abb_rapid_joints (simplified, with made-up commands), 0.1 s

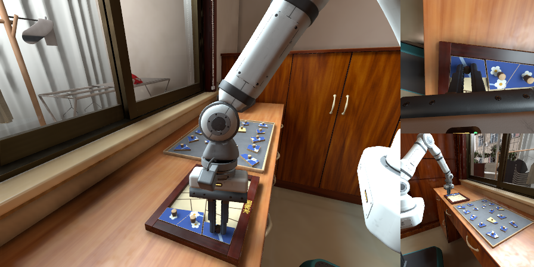R joints -41 38 108 18 32 -86, 433 368 38, -8 16 -98, 93 37 -1, 12. Torso joints 485. Camera 289 633 369, 53 -76 -37, -83 -56 -3
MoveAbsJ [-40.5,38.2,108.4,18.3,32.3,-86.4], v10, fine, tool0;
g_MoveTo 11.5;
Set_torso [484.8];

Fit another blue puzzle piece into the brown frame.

MoveAbsJ [-40.5,38.3,108.3,18.3,32.4,-86.8], v10, fine, tool0;
g_MoveTo 25.5;
